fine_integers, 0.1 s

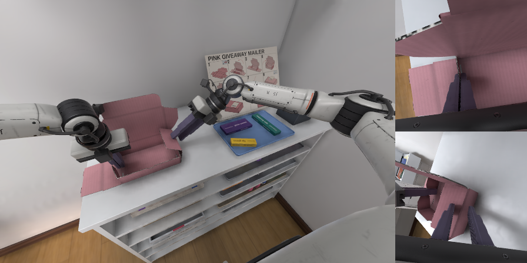R 540 -112 69, 14 72 -68, 23 -69 -68, 31. L 534 107 16, 27 1 -96, 2 -100 0, 1. Base. Head -22 42. Camera 146 -31 447, 69 -28 -67, -37 -93 0
53963,-11191,6948,-23296,-1971,-2834,3097,53413,10683,1645,-31086,-279,-4253,115,0,0,0,-3843,7342

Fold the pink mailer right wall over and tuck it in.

54126,-12658,7049,-23305,-1961,-2812,3090,53306,10659,584,-31202,-149,-3652,0,0,2,1,-3843,7342
